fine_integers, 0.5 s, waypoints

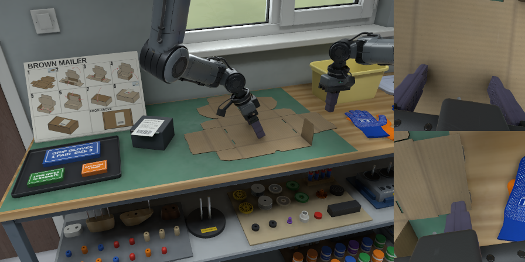R 308 -256 868, -1 6 -100, 9 -99 -6, 0. L 319 16 819, 0 -41 -91, -100 0 0, 94. Base. Camera -637 348 1376, 87 -10 -49, -15 -99 -6
30847,-25614,86759,-30778,-1408,65,0,31856,1591,81940,19913,-19823,4308,9400,0,0,0

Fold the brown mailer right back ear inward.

34174,-28213,81386,-31315,-1430,54,0,31702,1461,81365,19848,-19865,4302,9400,-22,3,0
